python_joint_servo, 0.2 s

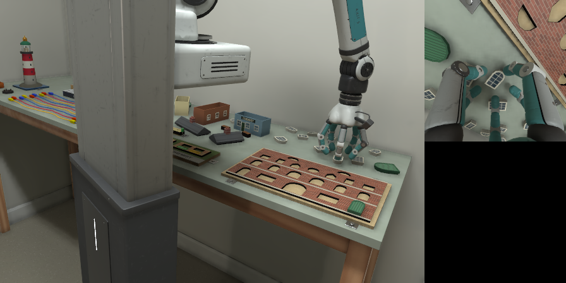R joints 18 51 105 0 24 -116, 540 -154 885, 0 0 -100, -14 99 0, 59, tips 0 -37 146, 35 -12 147, 22 30 147, -22 31 147, -35 -12 147. Torso joints 829. Base. Camera -372 -625 1244, 61 71 -35, 77 -63 6
arm.servo_j([0.312, 0.889, 1.825, 0.000, 0.425, -2.026])
arm.gripper.move(0.059)
arm.move_thumb(0.000, -0.037, 0.146)
arm.move_index(0.035, -0.012, 0.147)
arm.move_middle(0.022, 0.030, 0.147)
arm.move_ring(-0.022, 0.031, 0.147)
arm.move_little(-0.035, -0.012, 0.147)
torso.move(0.829)
base.move(0.000, 0.000, 0.000)

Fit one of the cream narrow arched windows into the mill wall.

arm.servo_j([0.312, 0.908, 1.815, 0.000, 0.415, -2.026])
arm.move_thumb(0.000, -0.038, 0.146)
arm.move_index(0.035, -0.011, 0.147)
arm.move_middle(0.022, 0.031, 0.147)
arm.move_little(-0.035, -0.011, 0.146)
